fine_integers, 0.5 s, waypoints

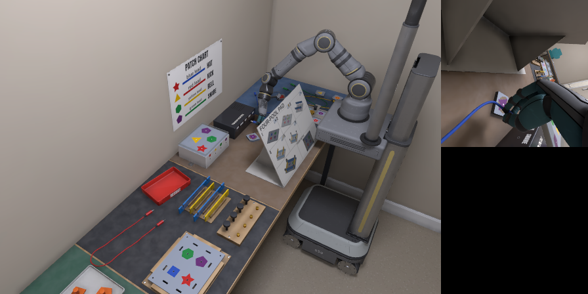R 462 214 70, 26 14 -95, -45 89 1, 5, tips 13 30 104, 21 46 105, 5 48 105. Base. Camera -133 1510 1093, 41 -65 -64, -85 -53 -1
46178,21442,7035,-6520,27709,1112,451,1329,2993,10396,2103,4569,10465,534,4839,10492,0,0,0

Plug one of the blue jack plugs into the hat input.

46043,21751,7419,-3501,27610,1935,0,1586,5161,9468,1764,3675,10088,450,3741,9940,26,5,2
